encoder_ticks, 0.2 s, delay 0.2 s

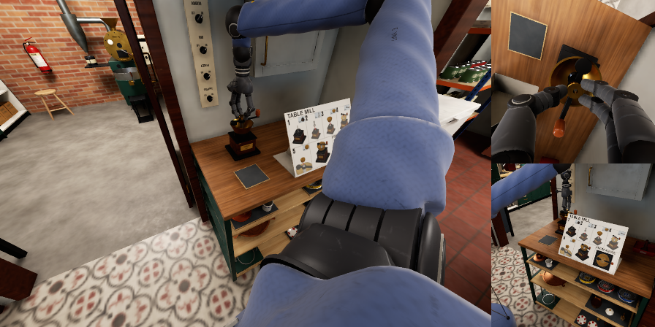R joints -27 122 25 98 -79 27 118, 674 -626 221, 1 1 -100, 100 -4 1, 21, tips 0 -21 176, 15 23 178, -15 21 177. Torso joints 602. Base. Head -46 40. Camera 114 -70 577, 53 -55 -65, -72 -70 0
1746,3439,2335,3168,1146,2360,3386,21,0,-21,176,15,23,178,-15,21,177,602,0,0,2048,1525,2502

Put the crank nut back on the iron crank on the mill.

1742,3437,2342,3169,1138,2359,3865,6,0,-10,172,15,10,174,-15,12,174,601,0,0,2048,1525,2502
